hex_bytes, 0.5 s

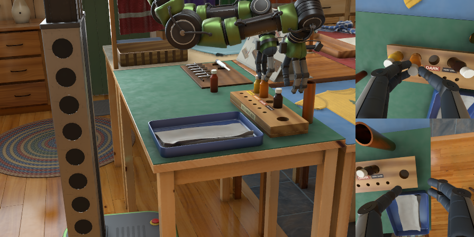R 336 422 1345, 0 100 0, 23 0 -97, 53, tips 0 -35 145, 12 34 147, -12 34 146. L 302 469 1611, -2 100 7, 23 8 -97, 12, tips 0 14 145, 12 -15 146, -12 -15 146. Base. Camera 1389, -1 36 93, 100 3 0

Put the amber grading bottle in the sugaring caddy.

80080080080080080093D800800800800800800800800800804808879800800800FF7800800800800800800800800800800800800
